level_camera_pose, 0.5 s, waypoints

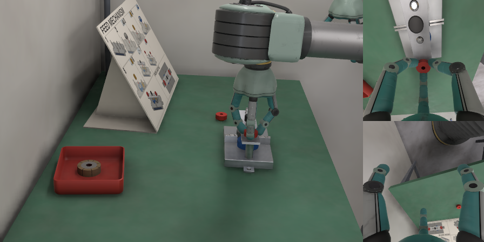R 458 432 1563, 0 100 0, -77 0 -63, 142, tips 0 -82 147, 71 41 147, -71 41 147. L 173 519 1181, 0 100 0, 94 0 33, 23, tips 0 19 146, 17 -10 145, -17 -10 146. Base. Camera 605, 1 39 92, 100 -3 0
R615608641500600500423500437142t500500500i500500500m500500500 L543630545500600500594500533023t500500500i500500500m500500500 B500500500

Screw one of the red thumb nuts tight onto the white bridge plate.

L543630545500600500558500419009t500499500i498502499m502501499 B500500499
